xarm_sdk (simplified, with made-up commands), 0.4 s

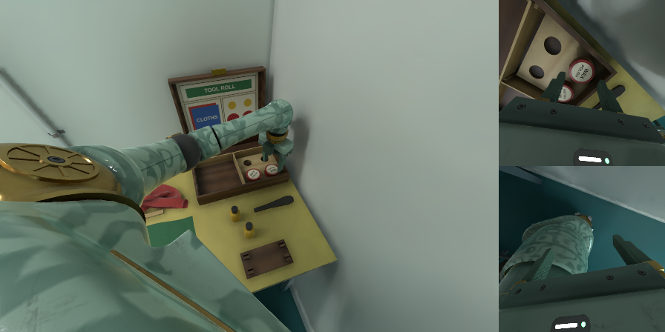R 186 -193 606, 0 0 -100, 0 -100 0, 110. L 538 306 857, 0 0 -100, -7 -100 0, 60. Base. Head 41 49. Camera 119 52 1388, 50 43 -75, 66 -75 0
right.set_servo_cartesian([186.3, -192.7, 606.3, -180.0, 0.0, 0.0])
right.set_gripper_position(850)
left.set_servo_cartesian([537.9, 305.5, 856.9, 180.0, 0.1, -3.8])
left.set_gripper_position(464)
base.move(0.0, 0.0, 0.0)
head.move(41.2, 48.7)

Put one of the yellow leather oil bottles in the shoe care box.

right.set_servo_cartesian([186.2, -192.8, 606.3, -180.0, 0.0, 0.0])
left.set_servo_cartesian([480.5, 300.2, 876.2, 180.0, 0.2, -3.9])
left.set_gripper_position(441)
base.move(0.0, 0.1, 0.0)
